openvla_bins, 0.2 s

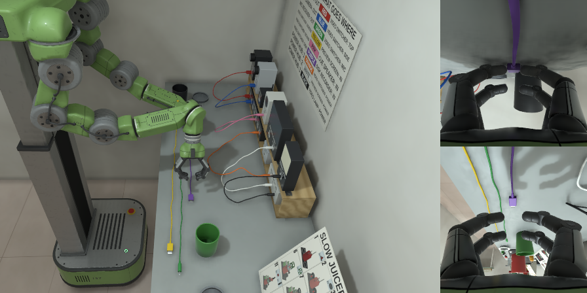R -107 123 1299, -4 95 31, 99 0 13, 26, tips 18 -21 131, 18 21 130, -18 21 130, -18 -21 130. L -161 -182 1728, -12 -10 99, -99 -1 -12, 19, tips 19 17 131, 18 -18 131, -18 -18 130, -18 18 130. Base. Camera 1070, 9 -73 -68

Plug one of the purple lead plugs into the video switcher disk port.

128 128 128 128 128 128 52 128 128 128 128 128 128 128 128 128 128 128 128 128 129 129 129 128 128 29 128 129 128 128 128 128 128 130 128 128 126 128 128 128 128
